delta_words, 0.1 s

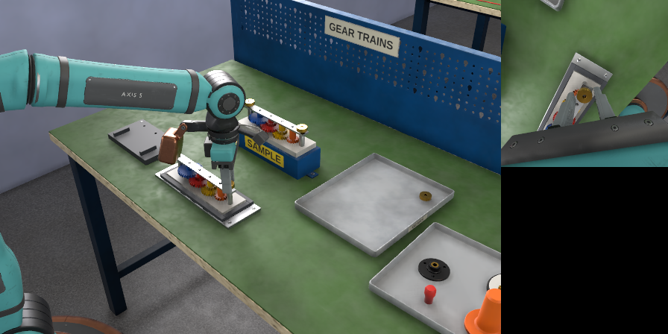R -85 752 1043, 0 100 0, -10 0 -99, 35. Camera 834, -3 56 83, 100 5 0

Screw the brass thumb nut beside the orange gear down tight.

R right 0 cw 6 close 35
